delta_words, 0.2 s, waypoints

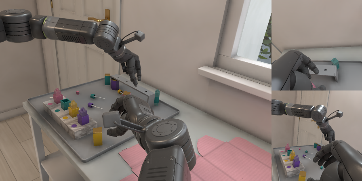R -40 314 460, -54 70 47, 10 -50 86, 36, tips 15 21 124, 21 72 125, 4 72 125, -12 73 122, -28 75 109. L 22 342 784, 30 95 -10, -32 0 -95, 16, tips 16 -25 124, 15 -70 125, 6 -43 74, -10 -40 66, -21 -39 59. Base. Camera 472, 2 44 90, 100 -5 0

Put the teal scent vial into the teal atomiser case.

R right 0 tipaway 0 open 1t500500500i500500500m500499499r500500500l500500500 L right 43 down 12 away 32 tipnear 2 ccw 6 tipright 7 open 1t500499500i500501500m500500500r500500500l501500499 B500500500
